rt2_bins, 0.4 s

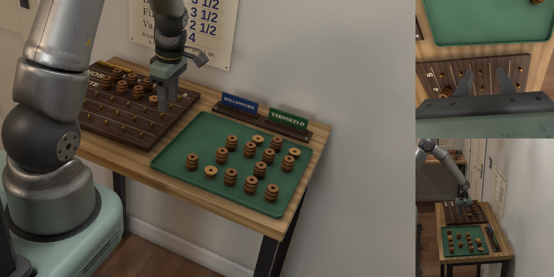R 464 15 948, 0 0 -100, -100 -5 0, 46. Base. Camera -352 -443 1526, 75 31 -59, 44 -89 9

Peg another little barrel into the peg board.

0 82 70 126 128 128 128 149 128 128 128
